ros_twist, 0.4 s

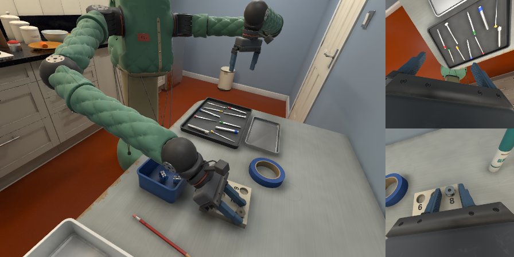R 1147 -97 35, 64 54 -55, 64 -77 0, 42. L 691 244 237, 0 0 -100, 0 -100 0, 110. Camera 1315 -370 463, -70 44 -56, 47 88 10

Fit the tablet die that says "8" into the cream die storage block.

right_twist: {linear: {x: -0.013, y: -0.014, z: 0.058}, angular: {x: 0.01, y: 0.00, z: 0.00}}
right_gripper: {position: 0.042}
left_twist: {linear: {x: 0.001, y: 0.000, z: -0.001}, angular: {x: 0.00, y: 0.00, z: 0.00}}
left_gripper: {position: 0.110}
